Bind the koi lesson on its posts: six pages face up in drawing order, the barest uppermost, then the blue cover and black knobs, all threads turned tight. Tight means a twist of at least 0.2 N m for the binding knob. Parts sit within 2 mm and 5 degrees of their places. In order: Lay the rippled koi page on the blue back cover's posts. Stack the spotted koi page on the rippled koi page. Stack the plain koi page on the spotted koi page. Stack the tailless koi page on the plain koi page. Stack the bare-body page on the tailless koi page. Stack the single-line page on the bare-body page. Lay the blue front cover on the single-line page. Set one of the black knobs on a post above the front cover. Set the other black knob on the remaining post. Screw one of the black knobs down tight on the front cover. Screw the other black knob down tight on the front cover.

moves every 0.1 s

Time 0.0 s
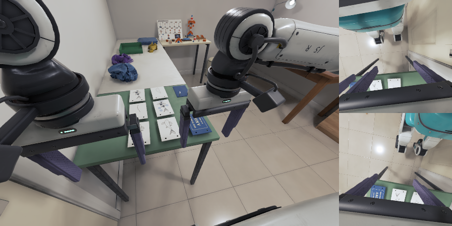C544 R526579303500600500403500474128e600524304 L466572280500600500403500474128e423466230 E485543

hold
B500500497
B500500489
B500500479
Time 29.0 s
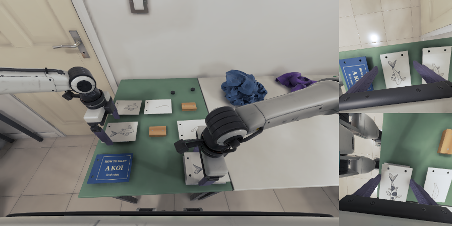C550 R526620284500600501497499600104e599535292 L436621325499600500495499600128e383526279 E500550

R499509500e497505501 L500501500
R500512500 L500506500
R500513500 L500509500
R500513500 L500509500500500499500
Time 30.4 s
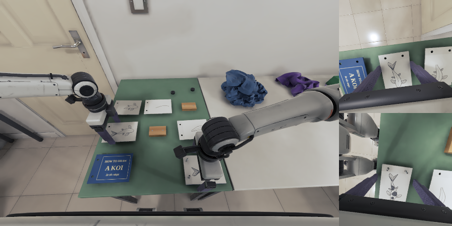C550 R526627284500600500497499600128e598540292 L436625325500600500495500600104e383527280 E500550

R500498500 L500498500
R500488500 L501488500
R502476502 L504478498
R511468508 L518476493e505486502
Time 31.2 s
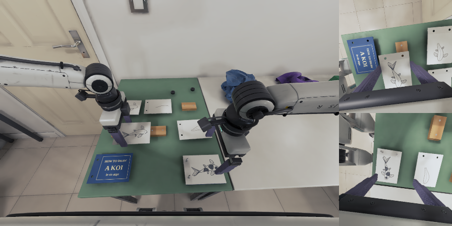C550 R542611296499600500497500600128e613531281 L456614316499600500495500600104e391520286 E500550

R544498532e525498473 L549502479e533496522
R543498532e520498476 L549502479e536496521
R542497531e516500479 L549501480e539499520
R538498527500499499500e511501484 L549501479500501499500e540500518
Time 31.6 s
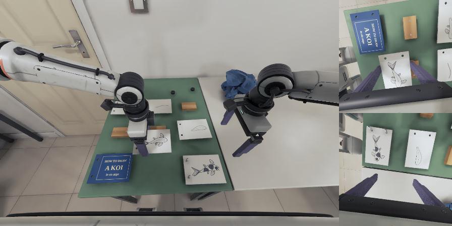C550 R560610309499600499497501600128e622531269 L478615306499600500495500600104e407519295 E500550

R531498523e507500490 L549501479e543502516
R522498517 L548502480e545501513
R515499511 L548502480
R508500505 L548501479
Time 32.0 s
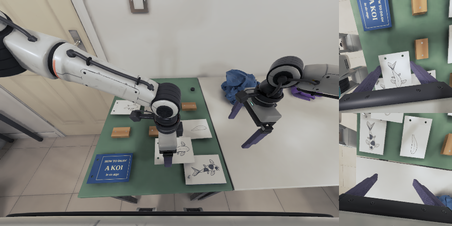C550 R570610316500600499496501600128e624531266 L500616297499600500496500600104e428519301 E500550

L549501479500501499500
L548501480e547506501
L547501481e547504497
L541501483e541504495
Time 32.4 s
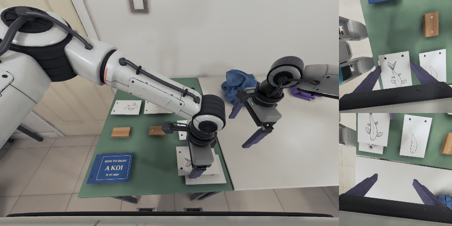C550 R570610316500600499496501600128e624531266 L520616288499600500497500600104e450522302 E500550

L534501485e533504494
L524501490
L516500493
L508500497499501500500
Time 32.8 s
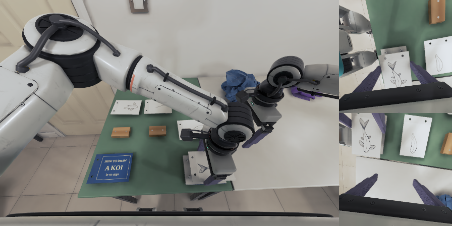C550 R570610316500600499496501600128e625531266 L530616284500600500497500600104e461523299 E500550

L502500499
L500500500
hold
L499500500
L493500501501500499500
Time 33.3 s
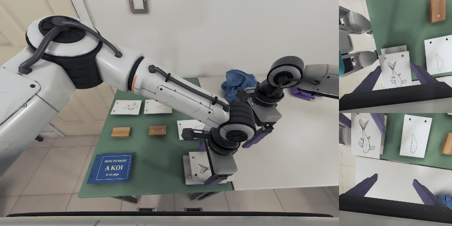C550 R570610316500600500496500600128e624531266 L530617284500600499498501600104e461524299 E500550

L487501501
L488503500501500499500
L493505501
L497507500
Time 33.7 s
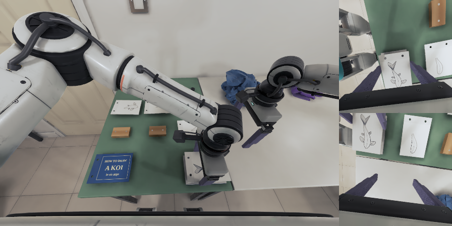C550 R570610316500600500496500600128e625531266 L526618284501600501498499600104e457523300 E500550

L498508500
L500511500
L500513500
L500513500
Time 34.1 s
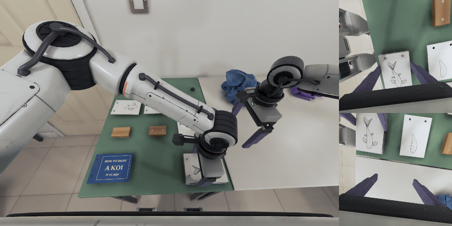C550 R570610316500600500496500600128e625531266 L525623284501600501498499600104e458526301 E500550

L500511500
L500506500
L500502500
hold
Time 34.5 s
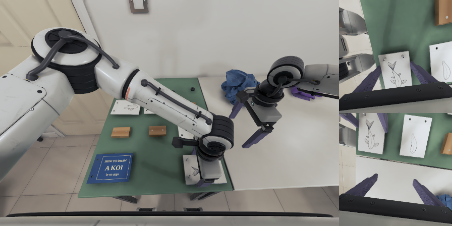C550 R570610316500600500496500600128e625531266 L525626284501600501498499600104e458528301 E500550

hold
L500500500500500500524
hold
hold
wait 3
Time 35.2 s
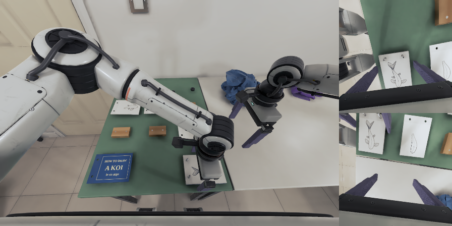C550 R570610316500600500496500600128e625531266 L525626284501600501498499600128e458528301 E500550

L500498500
L500488500
L498478502e495484499
L490472509
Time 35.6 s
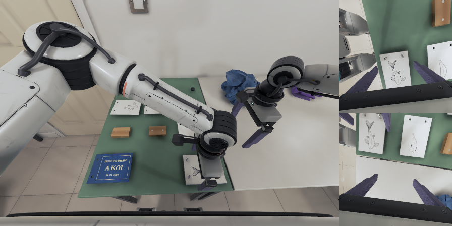C550 R570610316500600500496500600128e625531266 L525621284501600501498499600128e457525301 E500550

L479472518
L469482526
L463495531
L461500534
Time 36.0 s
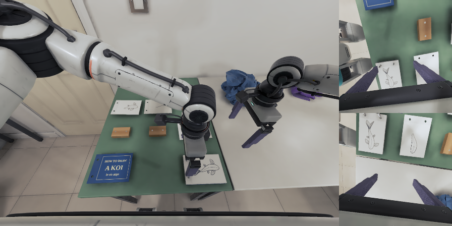C550 R570610316500600500496500600128e625531266 L513613295502600501498499600128e441520302 E500550

L460501534e461500499
L460501534500501501500e464500497
R500500500 L460501534e465500495
L460501534e467503494
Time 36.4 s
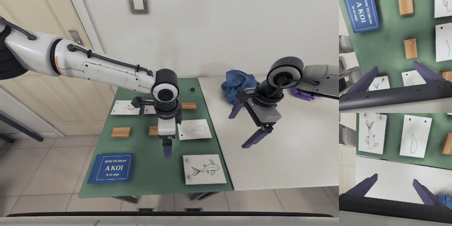C550 R570610316500600500496500600128e625531266 L495614310501600500499500600128e424521301 E500550

L460501534e470503493
L460501534e472503492
L460501534500501500500e475504492
L460501534
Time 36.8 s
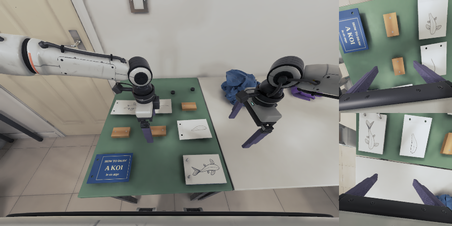C550 R570610316500600500496500600128e625531266 L477613326501600500500500600128e411522298 E500550

L461501534
L461501534501500501500
L460500534
L460500534500501501500e493503497
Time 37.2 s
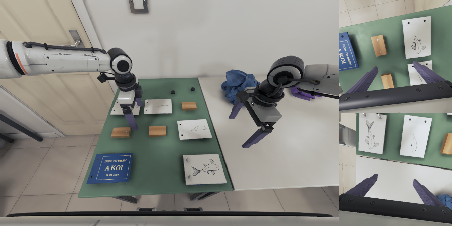C550 R570610316500600500496500600128e625531266 L460614341501600500500500600128e403526295 E500550

L461501534
L462503534
L463507532
L468511527
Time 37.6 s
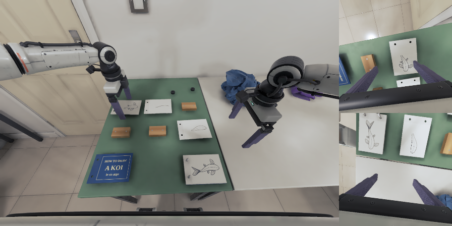C550 R570610316500600500496500600128e625531266 L443615356501600499501501600128e403529295 E500550

L475512522
L483510516
L489508510
L494505506
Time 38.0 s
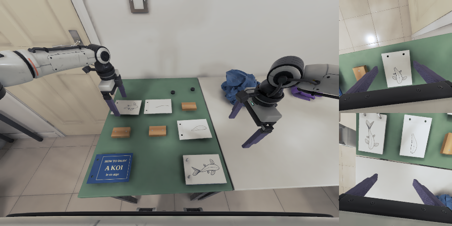C550 R570610316500600500496500600128e625531266 L434620363501600499501501600128e405534296 E500550

L498502502
hold
hold
L501504501
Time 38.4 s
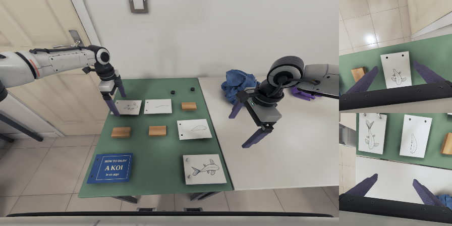C550 R570610316500600500496500600128e625531266 L434620363500600500501500600128e405534296 E500550

L501509502500501500500
L501510501
L501507501e503500502
hold
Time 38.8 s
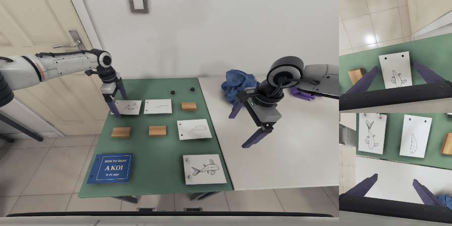C550 R570610316500600500496500600128e625531266 L434625364500600500502500600128e406537297 E500550

hold
L500501500
L500500500500500501465
hold
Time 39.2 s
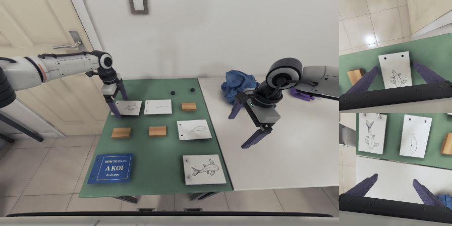C550 R570611316500600500496500600128e624531266 L434625364500600500502500600128e407537297 E500550

hold
hold
hold
hold
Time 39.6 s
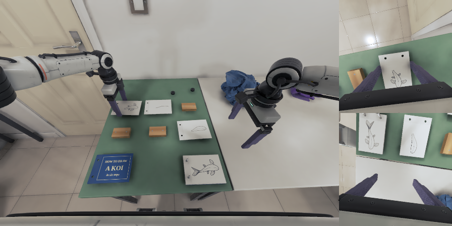C550 R570611316500600500496500600128e624531266 L434625364499600500502500600104e407537297 E500550

L500498500
L501488500
L503478497
L514477488
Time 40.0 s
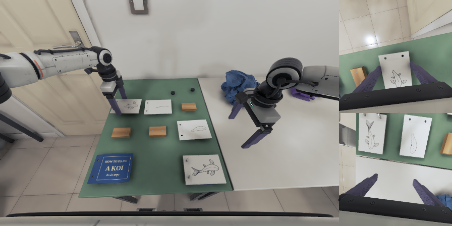C550 R570611316500600500496500600128e624531266 L435620363499600500502500600104e406534297 E500550

L527481478
L535489471e495485495
L539497468e500489498
L541501466499499499500e503492500
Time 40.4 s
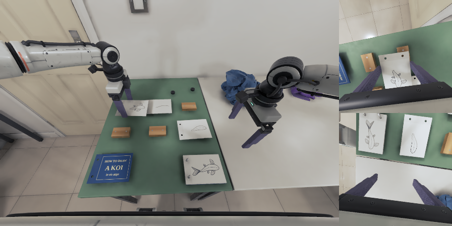C550 R570610316500600499496501600128e625531266 L449614352499600501502499600104e403527295 E500550

L541502466e506493502
L540502467
L541501467
L541501466
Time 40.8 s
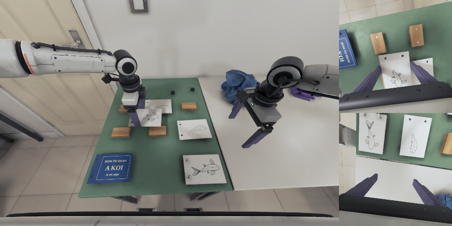C550 R570610316500600500496501600128e625531266 L467615337500600501501499600104e408525297 E500550

L540501467500499500500e520495507
L540502467e523493507
L540502467
L541501467
